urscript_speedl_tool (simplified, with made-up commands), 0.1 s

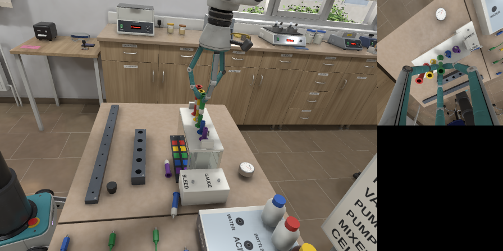R 74 288 591, -5 100 1, -78 -3 -62, 11, tips 0 -10 199, 11 7 199, -10 6 199. Base. Camera 526, 6 55 83, 100 -10 0

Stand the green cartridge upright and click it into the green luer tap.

speedl(in_tool([0.000, 0.000, 0.000, 0.00, 0.00, 0.00]), a=5)
rq_move(255)
set_thumb([0.000, 0.011, -0.009])
set_index([-0.023, -0.022, -0.015])
set_middle([0.032, -0.012, -0.015])
set_base([0.000, 0.000, 0.00])
